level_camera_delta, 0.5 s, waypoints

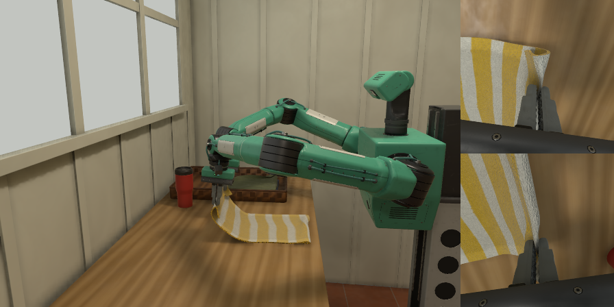R -34 443 1422, -9 100 1, -98 -9 16, 5. L -57 445 1260, -9 100 2, -98 -9 17, 4. Base. Camera 585, 0 21 98, 100 1 0

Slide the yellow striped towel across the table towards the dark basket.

R430563511501500504495 L429563512501500504496 B500500500
